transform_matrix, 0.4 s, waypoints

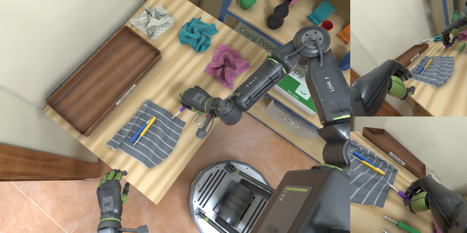R 490 -153 65, 16 -1 -99, 99 -7 16, 8, tips 16 38 123, 21 62 125, 4 60 124, -12 58 121, -27 59 109. L 500 196 110, 13 -43 -89, -76 53 -37, 24, tips 15 -27 124, 21 -66 126, 4 -67 125, -13 -67 122, -28 -69 109. Base. Camera 375 97 933, 14 -21 -97, -81 -59 1
right matrix: 0.066 0.985 0.159 0.490 0.998 -0.065 -0.009 -0.153 0.001 0.159 -0.987 0.065; gripper: 0.008; thumb: 0.016 0.038 0.123; index: 0.021 0.062 0.125; middle: 0.004 0.060 0.124; ring: -0.012 0.058 0.121; little: -0.027 0.059 0.109
left matrix: -0.636 -0.760 0.134 0.500 -0.728 0.534 -0.430 0.196 0.256 -0.371 -0.893 0.110; gripper: 0.024; thumb: 0.015 -0.027 0.124; index: 0.021 -0.066 0.126; middle: 0.004 -0.067 0.125; ring: -0.013 -0.067 0.122; little: -0.028 -0.069 0.109
base: 0.000 0.000 0.000

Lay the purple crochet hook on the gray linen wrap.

right matrix: -0.058 0.920 0.389 0.541 0.998 0.052 0.027 -0.025 0.005 0.390 -0.921 0.064; gripper: 0.000; thumb: 0.016 0.043 0.121; index: 0.021 0.058 0.124; middle: 0.004 0.058 0.124; ring: -0.012 0.057 0.121
left matrix: -0.636 -0.760 0.133 0.500 -0.728 0.534 -0.431 0.196 0.256 -0.371 -0.892 0.110
